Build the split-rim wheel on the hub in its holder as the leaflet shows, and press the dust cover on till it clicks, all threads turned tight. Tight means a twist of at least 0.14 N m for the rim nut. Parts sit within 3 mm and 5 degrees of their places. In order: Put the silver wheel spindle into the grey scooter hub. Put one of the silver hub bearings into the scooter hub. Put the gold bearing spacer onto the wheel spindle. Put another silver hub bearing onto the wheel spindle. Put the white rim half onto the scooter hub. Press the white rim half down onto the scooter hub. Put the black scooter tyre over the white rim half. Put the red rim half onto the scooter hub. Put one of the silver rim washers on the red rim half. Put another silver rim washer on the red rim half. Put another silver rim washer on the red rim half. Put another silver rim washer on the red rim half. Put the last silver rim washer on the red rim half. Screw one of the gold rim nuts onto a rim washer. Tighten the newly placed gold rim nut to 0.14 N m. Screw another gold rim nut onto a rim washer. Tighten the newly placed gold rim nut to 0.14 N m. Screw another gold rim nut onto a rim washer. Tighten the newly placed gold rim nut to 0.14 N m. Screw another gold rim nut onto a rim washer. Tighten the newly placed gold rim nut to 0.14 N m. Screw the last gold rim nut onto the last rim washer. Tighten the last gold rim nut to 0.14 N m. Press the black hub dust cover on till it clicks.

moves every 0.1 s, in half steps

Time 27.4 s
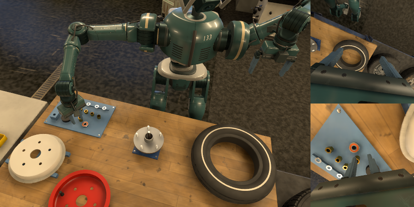C549 R417717405500600499432499427031e419644478 L619638410500600500600500491110e668593465

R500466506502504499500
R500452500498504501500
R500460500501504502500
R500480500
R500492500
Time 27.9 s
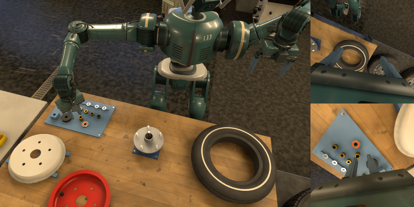C549 R417709406500600500430500429028e419643480 L618637410500600500600500491110e668593465

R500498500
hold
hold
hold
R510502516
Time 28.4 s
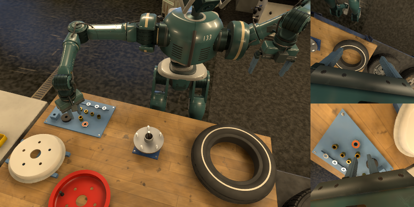C549 R417708406500600500430500429028e419643480 L618637410500600500600500491110e668593465

R517502530
R513500525
hold
hold
hold
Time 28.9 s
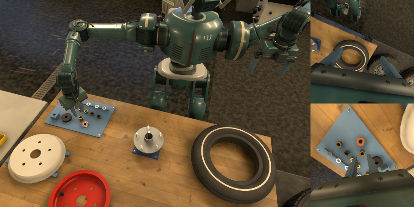C549 R420708410500600500430500429028e419644485 L618637410500600500600500491110e668593465

hold
R500524500499504498500
R502548499499508498500
R502552499500506500500
R499538498
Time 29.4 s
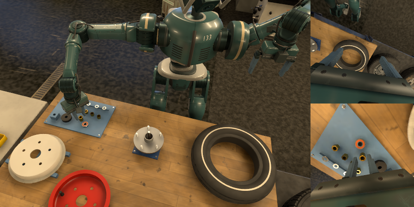C549 R420717410500600500427501432028e419644483 L618637410500600500600500491110e668593465

R499520498
R500508500
hold
R501500502500500500472
hold
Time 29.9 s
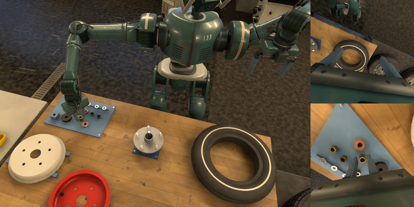C549 R420719410500600500427500432022e419645483 L618637410500600500600500491110e668593465

hold
hold
hold
hold
R505474496
R514446493
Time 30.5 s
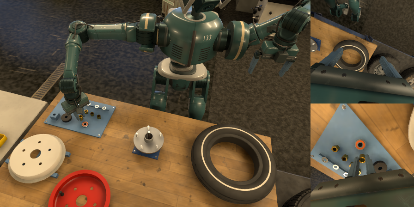C549 R421715409500600500427500432019e419644483 L618637410500600500600500491110e668593465

R536430487
R556428480
R577434470
R589440464e506478451
R598446460e510472439
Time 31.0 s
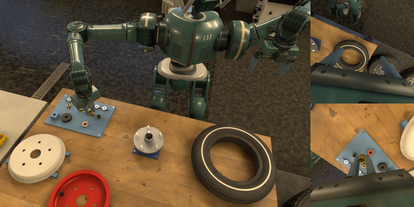C549 R439697402500600500427500432019e419641477 L618637410500600500600500491110e668593465

R603450461e514472431
R605450460e520472425
R605452460e527464422
R605454460500500500500e533466420
R606454458e541468417
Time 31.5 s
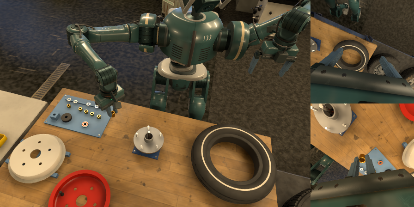C549 R468684391500600500427500432019e425633456 L618637410500600500600500491110e668593465

R606460458e549468417
R608466457e558468418
R608476457e563470422
R607488460
R590504466
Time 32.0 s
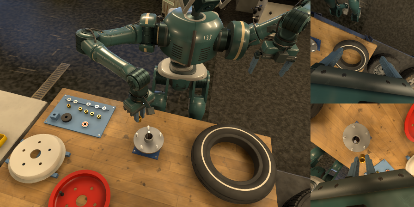C549 R494677381500600500427500432019e442625435 L618637410500600500600500491110e668593465

R569516473
R541522483
R519522493
R506514498
hold
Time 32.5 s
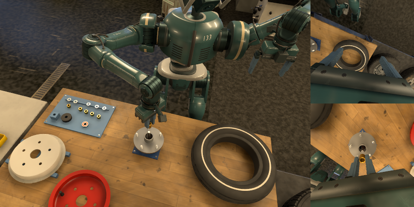C549 R505682377500600500427500432019e449626427 L618637410500600500600500491110e668593465

hold
R500500500
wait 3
R500524500
R500546500
R500548500
R500536500
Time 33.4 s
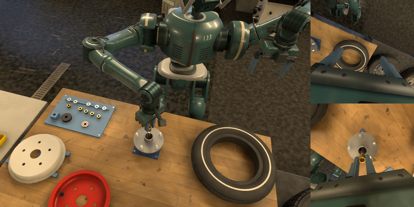C549 R505690377500600500427500432019e449629427 L618638410500600500600500491110e668593465

R500526500
R500520500
R500512500
hold
hold
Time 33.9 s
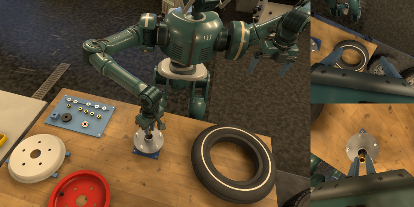C549 R505694377500600500427500432019e448631426 L618638410500600500600500491110e668593465

R500514500
R500528500
R500534500
R500534500
R500530500
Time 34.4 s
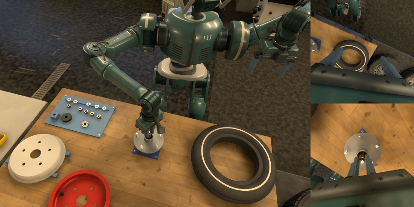C549 R505701377500600500427500432019e449634426 L618638410500600500600500491110e668593465

R501526502500500500510
R500516500
hold
hold
hold
hold
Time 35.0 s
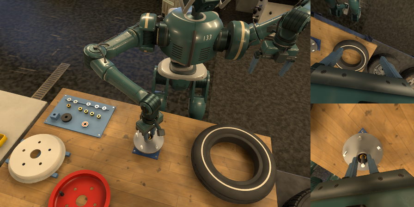C549 R505704377500600500427500432028e449636425 L618638410500600500600500491110e668593465

R494474502
R486448503500502500500
R467440510500508500500e477466525
R444448520500516500511
R413470529500526500500
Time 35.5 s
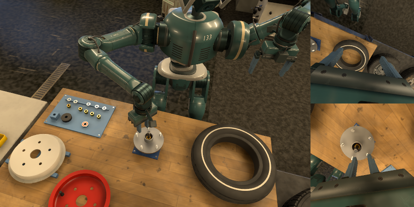C549 R495692380500600499421500438035e443630431 L618638410500600500600500491110e668593465

R393492534502532499500
R388510536502532499500
R386520537500532500500
R384526537501534502500
R388528536501534502500
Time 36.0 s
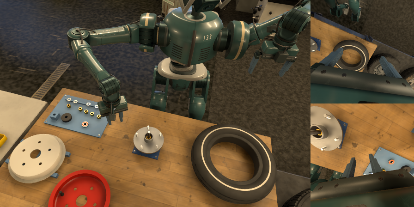C549 R467695389500600500407500463040e427635452 L618637410500600500600500491110e668593465

R389530535500532500500
R388532536500532500500
R389534535501534502500
R391536535501534502500
R408536529500530500500
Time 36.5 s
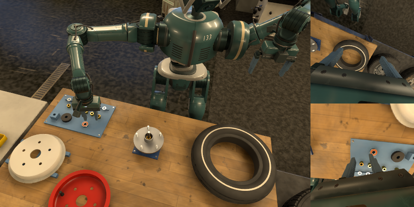C549 R437704399500600500400500493040e420641472 L618637410500600500600500491110e668593465

R428536524500526500500
R456532514501518502500
R477526506501512502500
R492514503
hold
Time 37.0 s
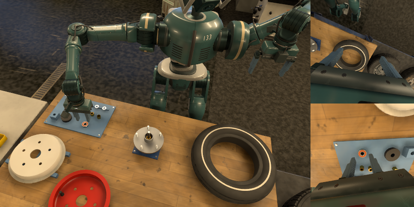C549 R426712402500600500400500509040e419643476 L618638410500600500600500491110e668593465

R502500499
hold
hold
R500500500
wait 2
R500524500500508500500
R499546498500514500500e502498489 Le501500502
R499550498500512500500
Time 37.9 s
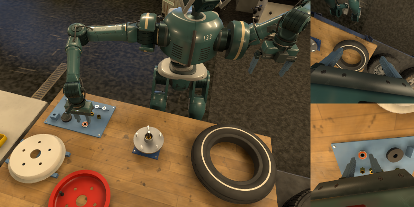C549 R426715402500600500401500512040e419643475 L618638410500600500600500491110e668593465

R499536498
R499520503
hold
R500500500
R502500499499500498460
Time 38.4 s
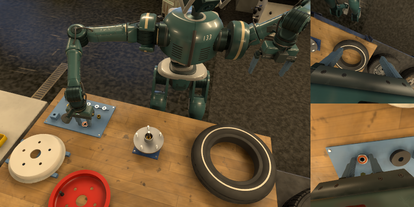C549 R426722402500600500401500516040e420643474 L618637410500600500600500491110e668593465

hold
R500500500500500500500
hold
hold
hold
R506470498
